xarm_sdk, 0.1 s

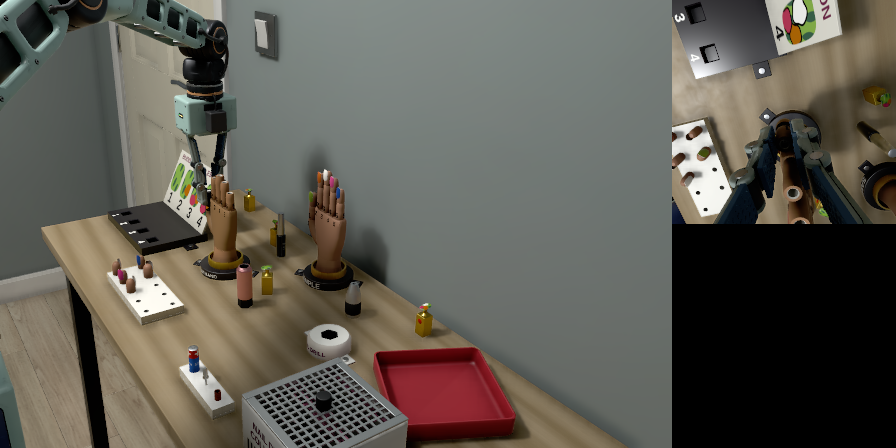R 522 458 138, 0 0 -100, 100 2 0, 17. Base. Camera 65 -604 575, 53 75 -40, 82 -57 3
arm.set_servo_cartesian([522.4, 458.4, 138.2, -179.9, -0.3, 91.3])
arm.set_gripper_position(102)
base.move(0.0, 0.0, 0.0)

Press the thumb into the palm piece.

arm.set_servo_cartesian([522.4, 458.5, 134.5, -179.9, -0.3, 91.3])
arm.set_gripper_position(2)
